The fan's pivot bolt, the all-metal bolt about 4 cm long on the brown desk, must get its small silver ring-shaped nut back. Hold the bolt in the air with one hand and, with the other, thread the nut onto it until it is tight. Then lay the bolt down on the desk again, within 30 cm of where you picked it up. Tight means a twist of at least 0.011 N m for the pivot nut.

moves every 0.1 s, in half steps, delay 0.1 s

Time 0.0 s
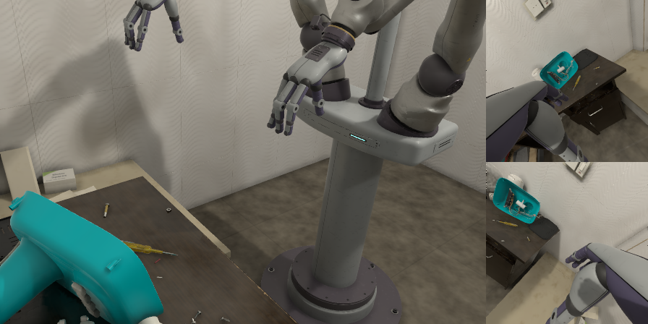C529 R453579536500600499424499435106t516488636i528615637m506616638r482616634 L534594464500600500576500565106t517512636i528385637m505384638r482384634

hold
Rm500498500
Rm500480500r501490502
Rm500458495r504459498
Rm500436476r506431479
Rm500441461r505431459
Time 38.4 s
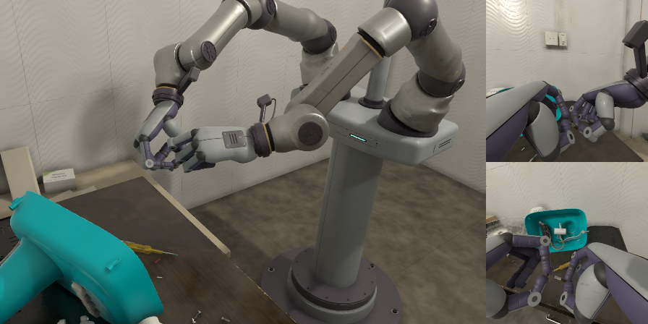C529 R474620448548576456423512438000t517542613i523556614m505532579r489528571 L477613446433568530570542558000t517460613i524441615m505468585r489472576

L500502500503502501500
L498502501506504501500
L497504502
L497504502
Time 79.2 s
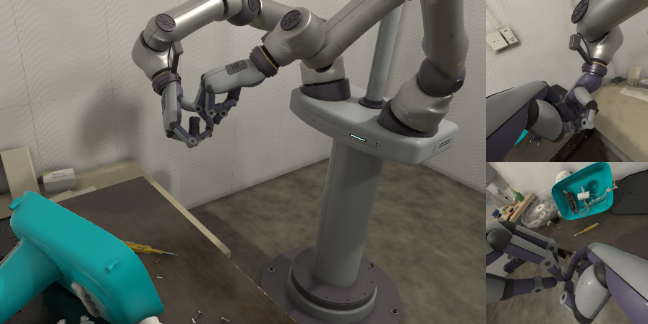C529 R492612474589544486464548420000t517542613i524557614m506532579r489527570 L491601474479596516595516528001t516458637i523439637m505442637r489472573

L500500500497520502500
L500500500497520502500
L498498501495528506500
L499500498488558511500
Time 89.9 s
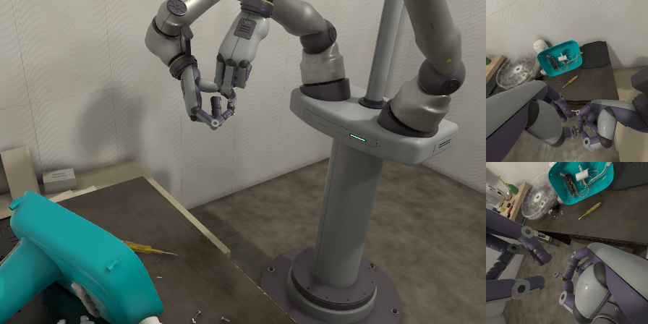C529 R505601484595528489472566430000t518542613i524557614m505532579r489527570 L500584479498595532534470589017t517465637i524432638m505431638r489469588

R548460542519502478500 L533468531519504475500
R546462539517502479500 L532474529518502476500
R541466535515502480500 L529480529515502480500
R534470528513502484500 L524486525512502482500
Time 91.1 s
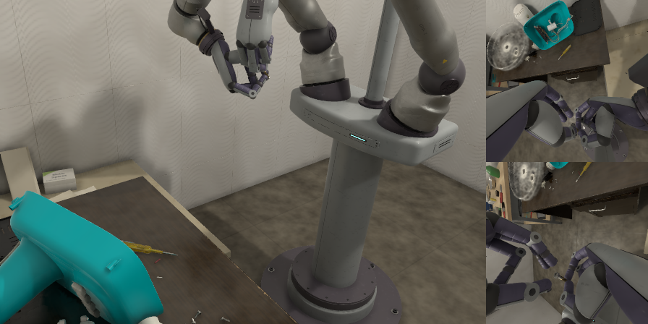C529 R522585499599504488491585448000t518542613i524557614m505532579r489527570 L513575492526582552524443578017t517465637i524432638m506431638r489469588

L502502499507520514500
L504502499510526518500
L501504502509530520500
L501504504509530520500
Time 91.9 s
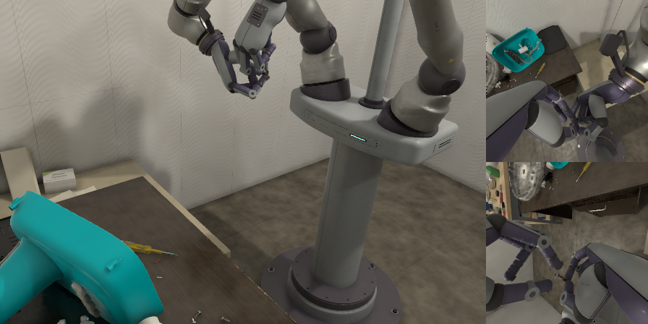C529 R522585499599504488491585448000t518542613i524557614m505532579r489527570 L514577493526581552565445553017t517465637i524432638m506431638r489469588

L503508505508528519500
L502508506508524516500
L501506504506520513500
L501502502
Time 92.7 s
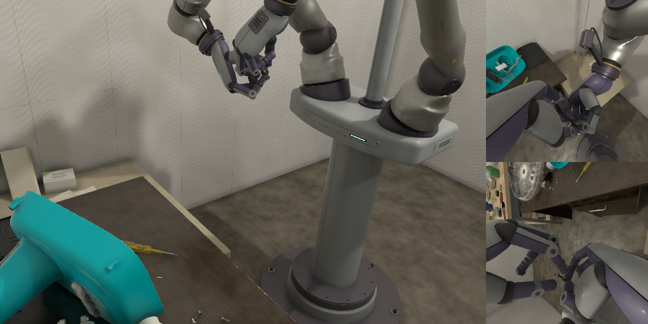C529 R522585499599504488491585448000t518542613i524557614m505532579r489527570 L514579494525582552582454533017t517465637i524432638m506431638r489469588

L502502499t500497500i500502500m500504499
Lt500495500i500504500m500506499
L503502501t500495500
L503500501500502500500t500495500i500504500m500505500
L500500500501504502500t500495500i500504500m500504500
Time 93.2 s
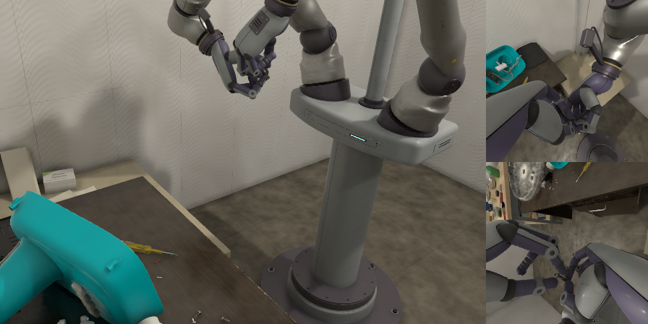C529 R522585499599504488491585448000t518542613i524557614m506532579r489527570 L515579494525582552582454533009t517462637i524435638m505436637r489469588

L499500498502506503500t500497500i500504500m500504500
L500500500507516510500t500501499i500504500m500505500
L501500502510528518500m500499500
L503500501514540527500t500493498i500501499m500500499r500500499
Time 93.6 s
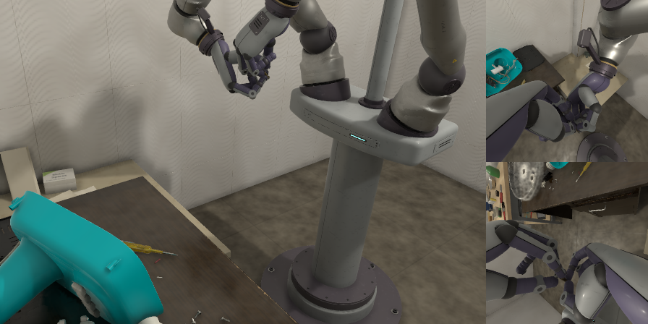C529 R522585499599504488491585448000t518542613i524557614m505532579r489527570 L515579494525581552586456526004t517460637i523439638m506441638r489469588

L503498501515552533500t500490498m500501499r500501495
L503498501518556536500
L503498501519556535500i500503499m500504498r500501495
R500500500 L502498499519554535500t500495499r500501495
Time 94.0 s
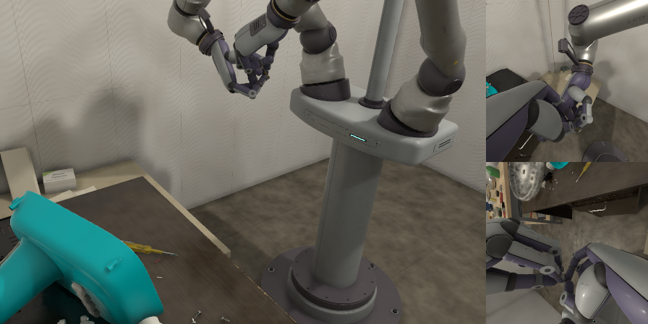C529 R522585499599504488491585448000t517542613i524557614m505532579r489527570 L516579495526582552597476490001t517457637i523438638m505440638r489470584

L503500501518556536500r500501495
L503500501518556536500m500502499r500501495
L502500499518554534500t500494498r500501495
L500502500515544526500r500501495
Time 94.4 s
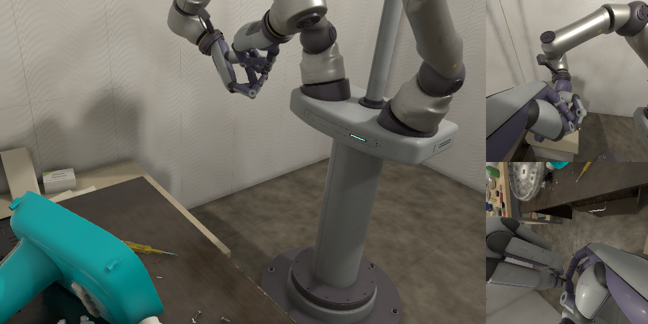C529 R522585499599504488491585448000t517542613i524556614m505532579r489527570 L516578495525582552586506450001t517457637i523439638m505441637r489471579

L500502500511532519500
L500500500507516510500r500500497
hold
hold
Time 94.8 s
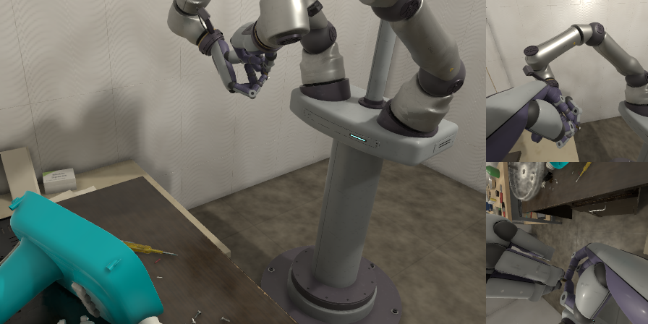C529 R522585499599504488491585448000t517542613i524556614m505532579r489527570 L516578495525581553570522432001t517457637i523439638m506441637r489472574

Lt500496499i500503499
L500500500499500498500t500499500i500501500m500501500
L500500500499498498500t500501500i500499500m500499500r500500501
L500500500497492495500t500501500i500498500m500498500
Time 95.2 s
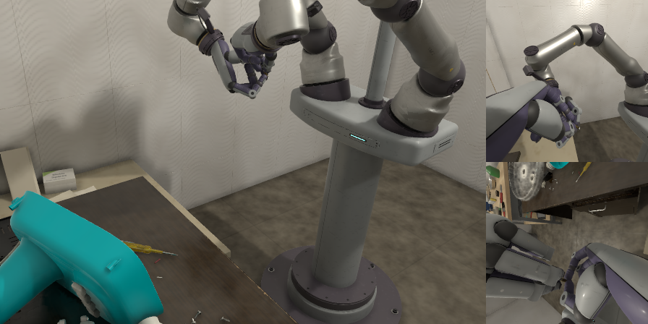C529 R522585499599504488491585448000t517542613i524556614m505532579r489527570 L516578495526581553570522432002t517458637i523438638m506441637r489472573

L500500500493478486500t500502500i500498500m500498500
L499500503488462475500t500502500i500497500m500497500
L498500501480440460500t500506500i501494500m500494500r500500502
L498498501475422449500m500494500r500499508
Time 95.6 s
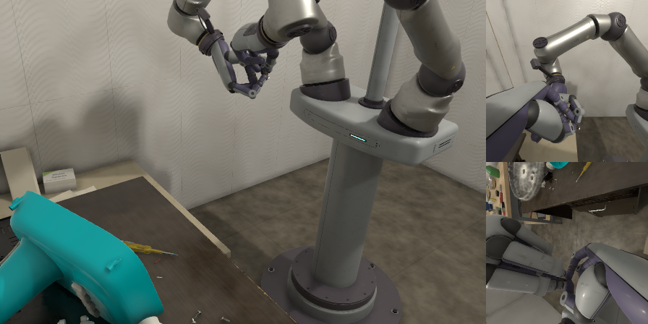C529 R522585499599504489491585448000t517542613i524556614m505532579r489527570 L516579495526581553585506448007t517460637i524435638m506438637r489472574

L500498500472412444500i500498500r500498510
L500500500469410444500r500498510
L500500500469412444500r500499507
L498498501470412445500
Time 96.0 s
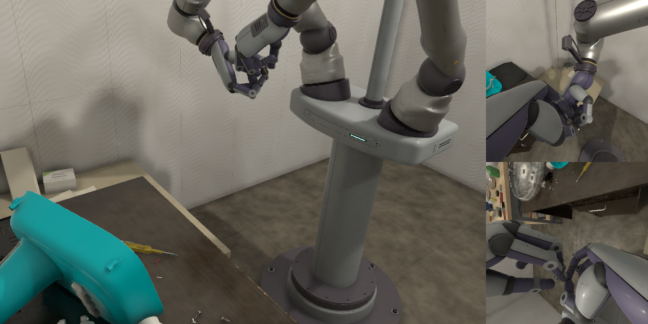C529 R522585499599504489491585448000t517542613i524556614m506532579r489527570 L516579495526581553592463510016t517465637i524432638m506432637r489470584

L497500499469412444500r500499503
L497500499470414445500
L497500499475426452500
L500500500480444463500
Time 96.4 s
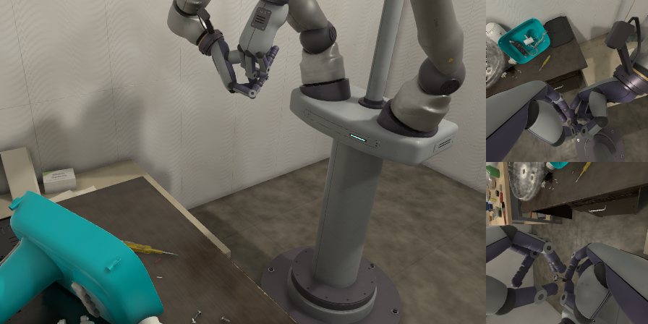C529 R522585499599504489491585448000t517542613i524556614m506532579r489527570 L516578495525581553546442567016t517465637i524432638m506432637r489469588

L500502500490468478500
hold
hold
hold
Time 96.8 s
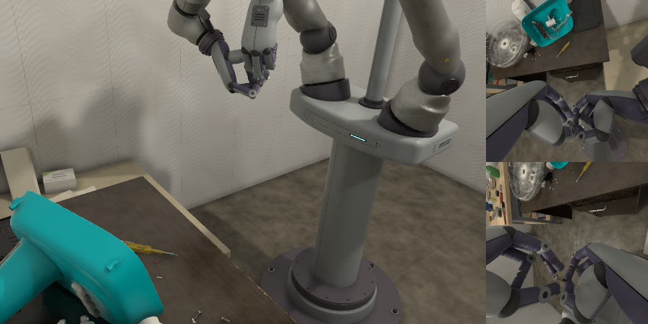C529 R522585499599504488491585448000t517542613i524556614m505532579r489527570 L516578495525582552524443578016t517465637i524432638m505432637r489469588

Lt500494500i500505500m500504500
hold
Lt499494500i500505500m500504500
Lt499499499i500505500m500504500
Rt501506495i500497498 L500500500501504502500i500505500m500504500
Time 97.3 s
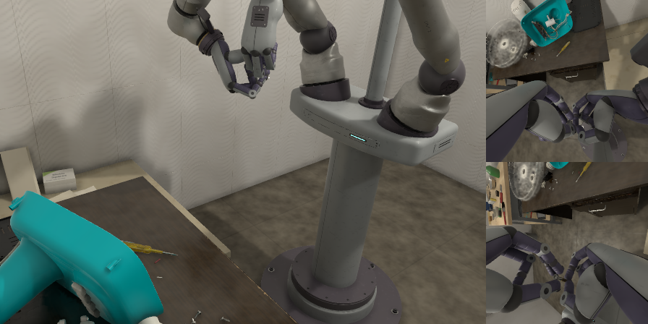C529 R522585499599504488491585448000t517542613i524556614m506532579r489527570 L516578495525581552524442578007t517460637i523437638m506436637r489469588

Rt501503497i500499500 L500500500502508506500m500504500
Rr500501500 L500500500507524517500i500499500m500504500
Rm500500501r500501501 L500500500515544529500i500500499m500502500
Rm500500502 L502500499521566541500t501496499i500504499m500500499r500501498
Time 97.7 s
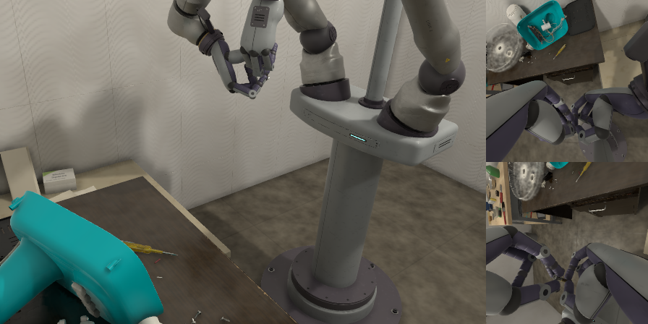C529 R522585499599504489491585448000t517542613i524557614m505532579r489528570 L515579495525582552534442574004t516461637i523440638m506441638r489469588

L500498500526580552500t501493498i499506498m500501498r500502495
L502498499527586557500m500501499
L502498499528588559500t500495499i500504499m500502499r500501495
Ri500497499m500500499 L502498499528588559500r500501495
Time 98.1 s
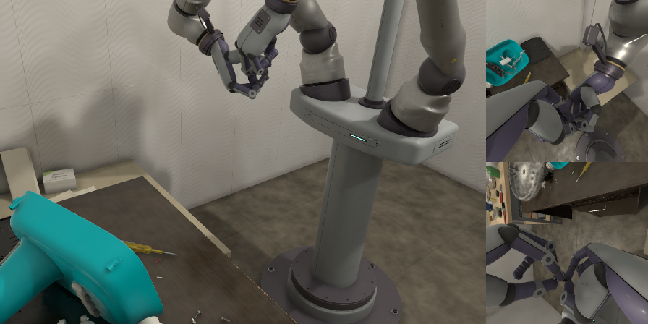C529 R522585499599504488491585448000t517542613i524557614m506532581r489528571 L516579495526581552583454530002t516459636i523441638m505441637r489471584

Rr500500499 L499500498529588557500r500501495
Rm500500498 L500500500530590559500m500503499r500501495
L501500497529588557500r500501495
Rt500504497 L502500499523570545500
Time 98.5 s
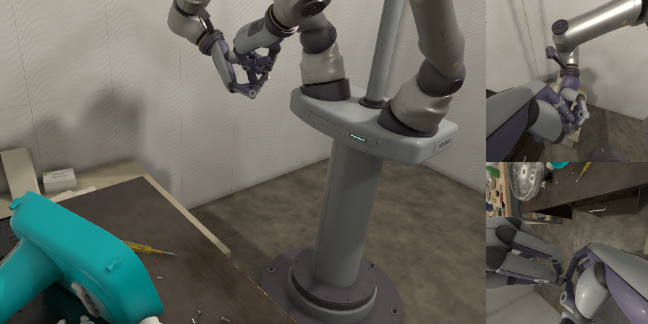C529 R522585499599504488491585448000t518542613i524557614m506532580r489528571 L516579495526581552593494463002t516459636i523441638m505441637r489472578

L502502499518552534500t501494498i500504498r500500496
L502500499511528517500
hold
hold
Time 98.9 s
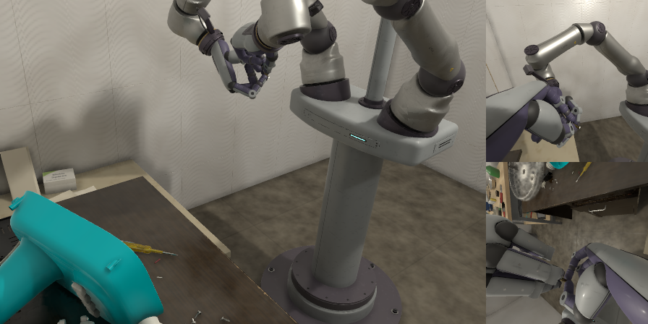C529 R522585499599504488491585448000t517542613i524557614m505532579r489528571 L516579494525581552570522432001t516459636i523441638m505442637r489472574

hold
Lt500496499i500503499m500501499
Lt500499500i500501500m500501500
L500500500499496498500t500501500i500499500m500499500
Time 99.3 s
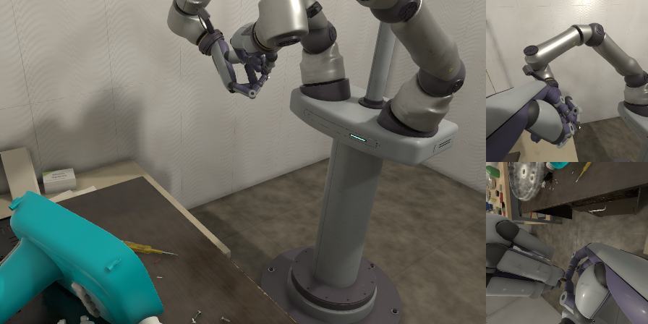C529 R522585499599504488491585448000t517542613i524557614m506532579r489528571 L516579495526581553569522432002t516459636i523441638m505441637r489472573

L500500500497492495500t500501500i500499500m500499500
L500498500493478486500t500502500i500498500m500498500
L498498501488462475500t500502500i500498500m500497500
L499498503480440460500t500505500i501493500m500493500r500500503
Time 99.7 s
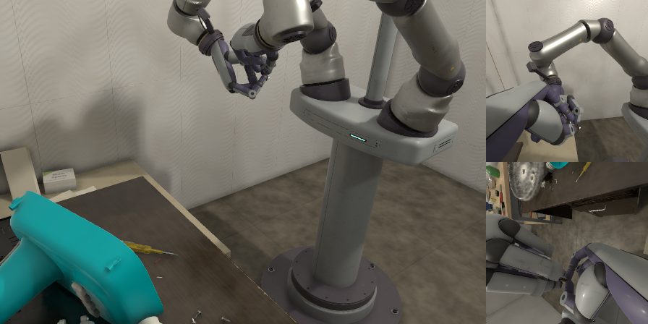C529 R522585499599504489491585448000t517542613i524557615m505532579r489528571 L516579495526581553579514440006t516461637i523439638m506439637r489472573

L498500501475420449500t500504500i501493500m500493500r500499508
L500498500470412445500t501502500r500498510
L500498500470414445500r500498510
L498498501469412444500r500498507
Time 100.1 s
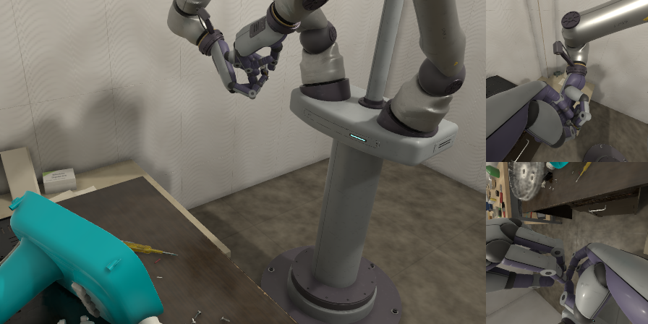C529 R522585499599504489491585448000t517542613i524557615m506532579r489528571 L516579495526581553596473493017t516465637i524432638m506432637r489471582

L497500499469410444500r500499505
L498500501470412445500
L498500501473416446500
L497500499475426452500
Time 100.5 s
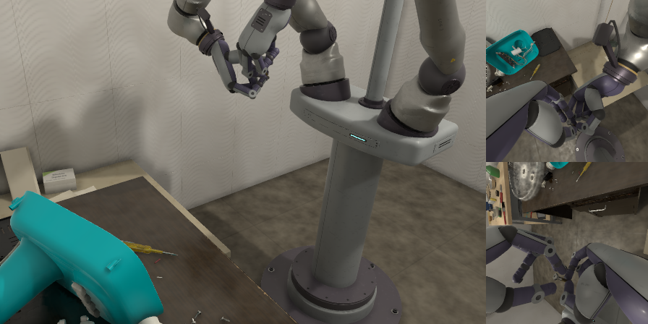C529 R522585499599504489491585448000t517542613i524557615m506532579r489528571 L516578495525581553561444557017t517465637i524432638m506432637r489470588

L499502498480444463500
L500502500488468479500
L500500500496490491500
hold
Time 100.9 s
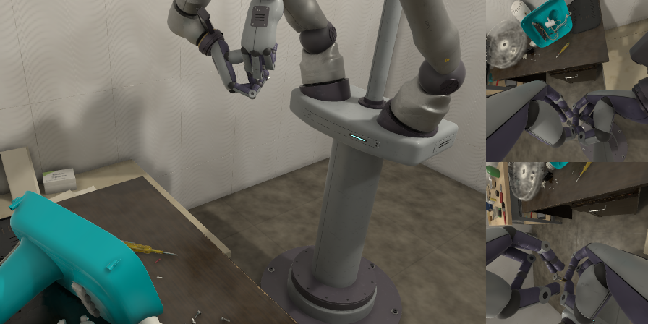C529 R522585499599504488491585448000t517542613i524557615m505532579r489528571 L515579495525582552524443579017t517465637i524432638m506432637r489470588

hold
L501502502500500500500t500498500i500503500m500502500
Lt500496500i500505500m500504500
Li500505500
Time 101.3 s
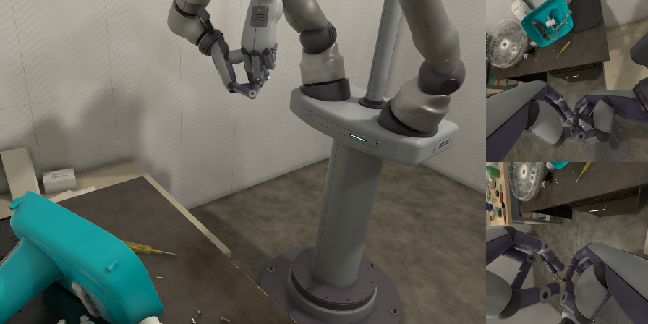C529 R522585499599504488491585448000t517542613i524557615m505532579r489528571 L516579495525582552524443579015t517464637i524433638m506433637r489470588

Lt500496500i499505500m500504500
L500500500501504502500t500496500i499505500m500504500
L500500500503508505500i499505500m500504500
L500500500508524516500t500496500i499505499m500504500
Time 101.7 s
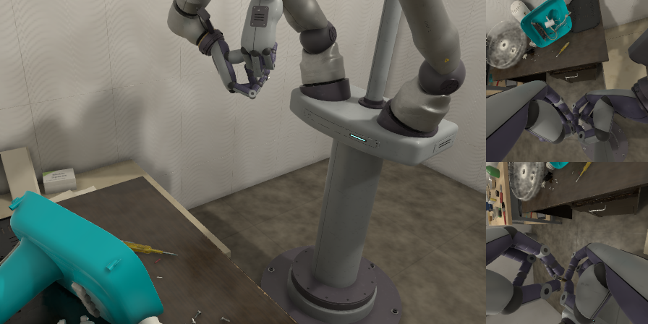C529 R522585499599504488491585448000t517542613i524557615m506532579r489528571 L516579495526582552526443578004t517460637i523439638m505438637r489470588

L500500500515544529500t500501500i500500499m500504500
L502500499522566543500t500497499i500502499m500500499
L502500499526582552500t500493498i500504499m500501499r500501496
L502498499527588557500r500502495
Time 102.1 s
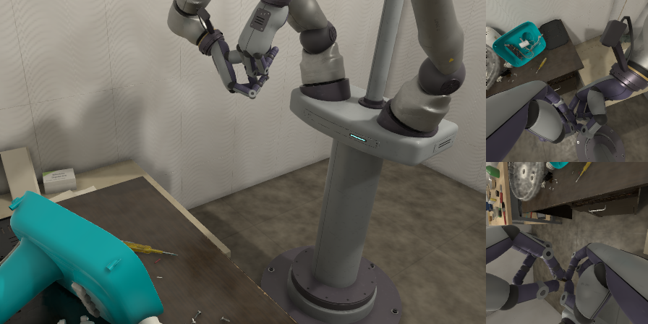C529 R522585499599504488491585448000t517542613i524557614m505532579r489528571 L516579495526581553565445553003t517460637i523440638m505440637r489470588

L500498500528588559500m500502499r500501495
L502498499530588559500t500494498m500503499r500501495
L502500499530588559500r500501495
L500500500530588559500r500501495
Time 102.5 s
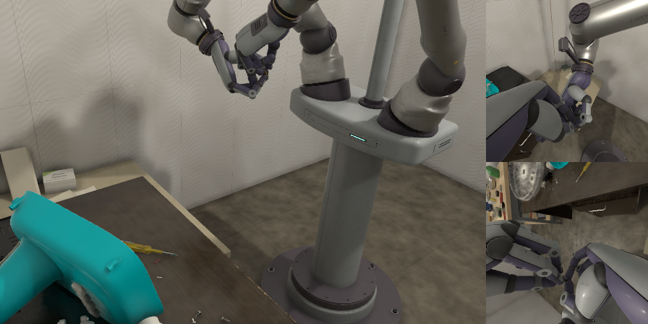C529 R522585499599504488491585448000t517542613i524557615m506532579r489528571 L516578495526581552596477488001t517458637i523441638m506440638r489471581

L500500500528584556500i500504498r500501495
L501500497524572546500
L502500499518554534500r500500496
Rt501503497i500498499 L502502499510530518500
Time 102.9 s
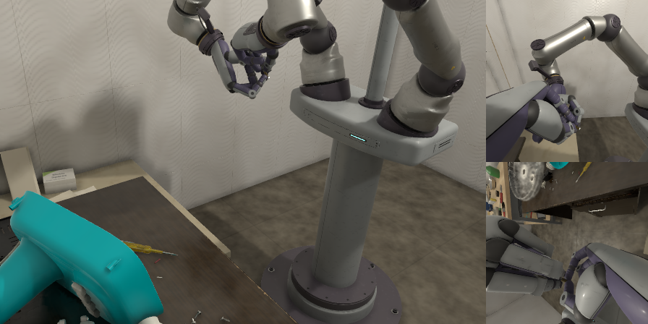C529 R522585499599504488491585448000t517542613i524557615m505532579r489528571 L516578495525582552576517437001t517458637i523441638m505440638r489472576

Rm500500501
Rm500500502r500500501 Li500504499r500499498
L500500500502500499500
hold
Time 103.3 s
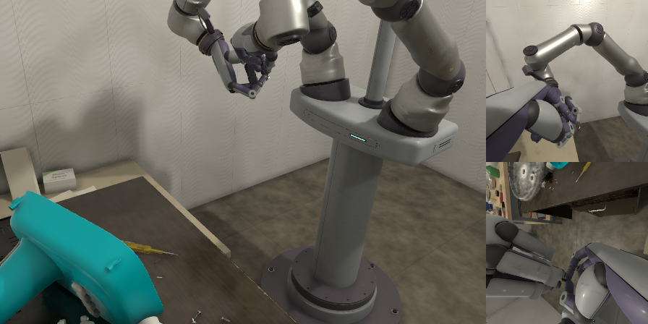C529 R522585499599504488491585448000t517542613i524557614m506532580r489528571 L516579495526581552569522432001t516458637i523441638m505440638r489472573

Lt501496499i500503499m500502499
Lt500499500i500501500m500501500
Lt500501500i500499500m500499500
L500500500499498498500t500501500i500498500m500498500
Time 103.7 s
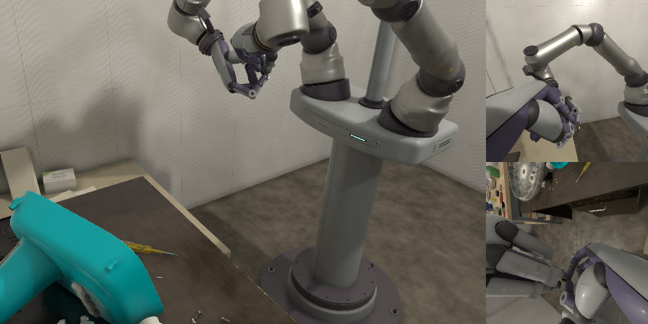C529 R522585499599504488491585448000t517542613i524557614m506532581r489528572 L516579495526581553570522432003t516459637i523441638m506439638r489471572

L500500500497492495500t500502500i500498500m500498500
L498500501493478486500t500502500i500497500m500497500
L498498501488462475500t500505500i501493500m500494500r500500503
L498498501480438460500r500499509
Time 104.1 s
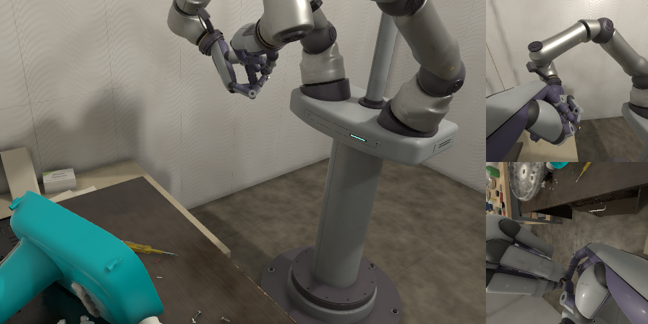C529 R522585499599504488491585448000t518542613i524557614m505532581r489528572 L516579495526581552578514440008t516461637i523438638m505436638r489471572

L500500500475420449500r500499510
L500500500473414446500i500498500r500498509
L500500500470412445500r500499508
L498498501470414445500
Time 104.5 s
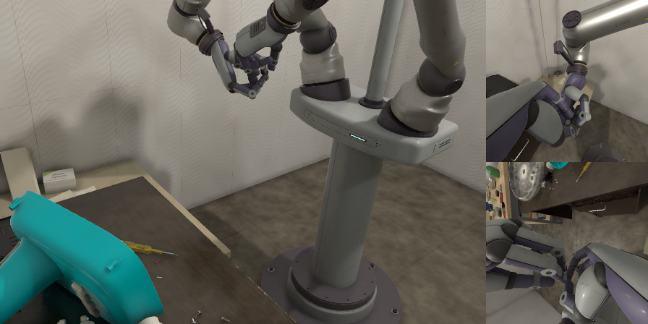C529 R522585499599504489491585448000t518542613i524557614m506532581r489528572 L516579495526580553596473493017t516465637i524432638m506432638r489470583

L498498501471412443500
L497500499471412443500r500500502
L498502501470414445500
L498500501473428453500
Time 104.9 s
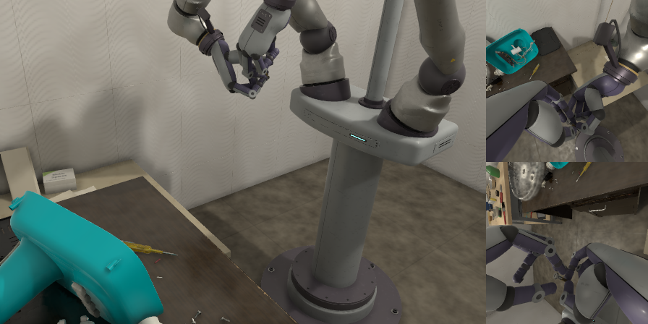C529 R522585499599504489491585448000t518542613i524557614m505532581r489528572 L516579495525581553560444556017t516465637i524432638m505432638r489470588

L499500498480444463500
L499502498490468478500
hold
hold
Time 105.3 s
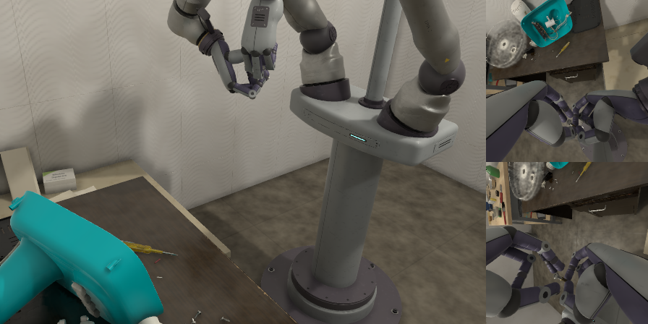C529 R522585499599504488491585448000t518542613i524557614m506532581r489528572 L515579495525582552524443578017t516465637i524432638m505432638r489470588

hold
Lt500495500i499506500m500505500
hold
Lt500495500i499506500m500505500
Lt500495500i499506500m500505500
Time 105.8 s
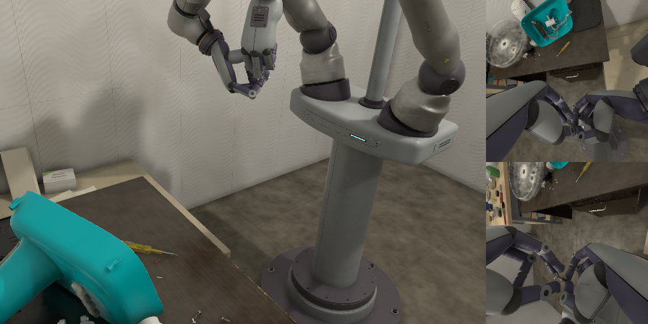C529 R522585499599504488491585448000t518542613i524557614m506532581r489528572 L515579495525582552524443578010t516462637i524436638m505435638r489470588

Lt500495500i499506500m500505500
Lt500495500i500502500m500505500
Lt500497499i500503499m500501499
Lt501493497i500505498m500502498r500500497
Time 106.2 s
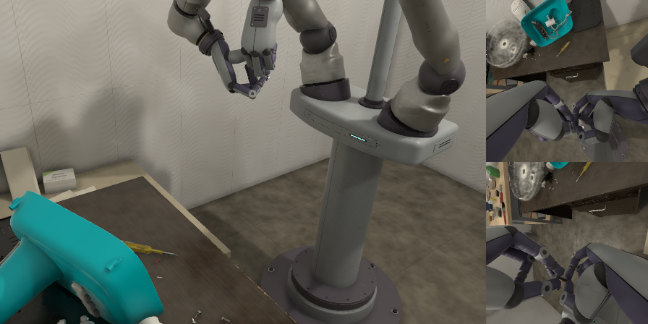C529 R522585499599504488491585448000t518542613i524557614m506532581r489528572 L515579495525582552524443578002t516459638i523440639m505440638r489470588

Lr500502495
Lt501495498m500502499
L500500500500502500500r500501495
L500500500501504502500r500501495
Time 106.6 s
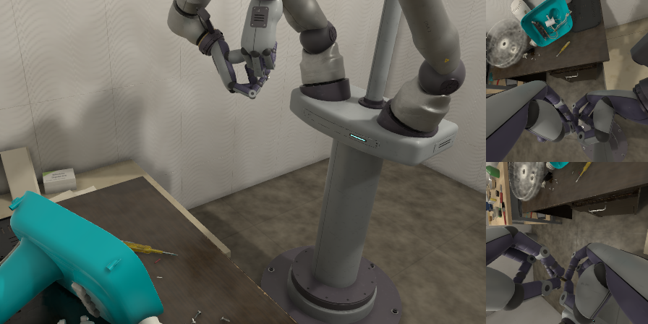C529 R522585499599504488491585448000t518542613i524557614m505532581r489528572 L515579495525582552524443578001t516458637i523440639m505440638r489471584

L500500500505516511500
L502500499511534524500r500500496
L503498501518556536500
L501498502523574548500
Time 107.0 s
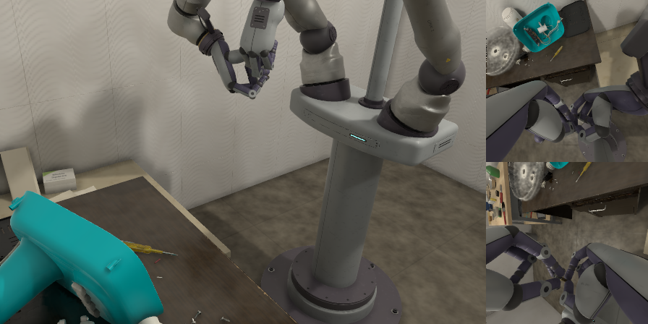C529 R522585499599504488491585448000t518542613i524557614m505532581r489528572 L516579495525581552539442571001t517458637i523441638m505440638r489472579

L500498500527584554500r500500498
L502500499529588557500t500494498r500500497
L502498499528586559500m500502499r500500497
L500498500528588559500r500500497
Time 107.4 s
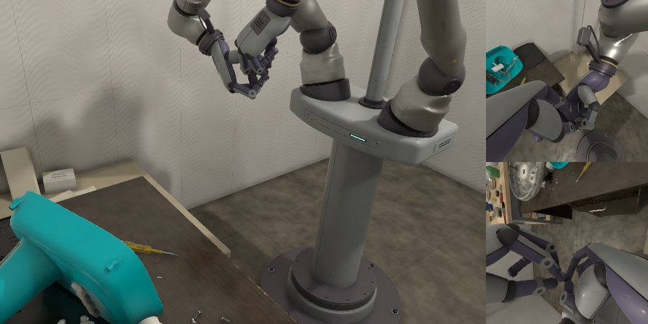C529 R522585499599504488491585448000t518542613i524557614m505532581r489528572 L516579495526581552588457522001t516458637i523441638m505440638r489472576

L500498500529588557500i500505498
L502500499529588557500r500500498
L502500499528578551500
L502500499523562540500
